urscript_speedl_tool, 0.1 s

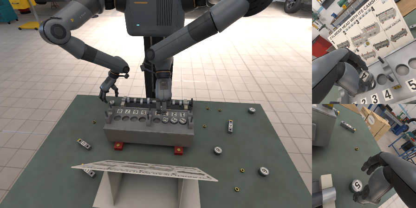R -295 647 734, 1 100 0, -77 0 -64, 60, tips 17 9 123, 27 85 125, 6 85 125, -13 40 67. L 14 507 501, 1 100 0, -5 0 100, 28, tips 17 -25 123, 26 -70 125, 6 -70 124, -14 -43 56. Base. Camera 704, -1 69 72, 100 2 0

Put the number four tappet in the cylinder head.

speedl(in_tool([0.000, 0.000, 0.000, 0.00, 0.00, 0.00]), a=5) # right
rq_move(96) # right
set_thumb([0.000, 0.000, 0.000]) # right
set_index([0.000, 0.000, 0.000]) # right
set_middle([0.000, 0.000, 0.000]) # right
set_ring([0.000, 0.000, 0.000]) # right
speedl(in_tool([0.026, -0.009, 0.118, 0.04, -0.01, 0.20]), a=5) # left
rq_move(221) # left
set_thumb([0.000, 0.000, 0.000]) # left
set_index([0.000, 0.000, 0.000]) # left
set_middle([0.000, 0.000, 0.000]) # left
set_ring([0.000, 0.000, 0.000]) # left
set_base([0.000, 0.000, 0.00])
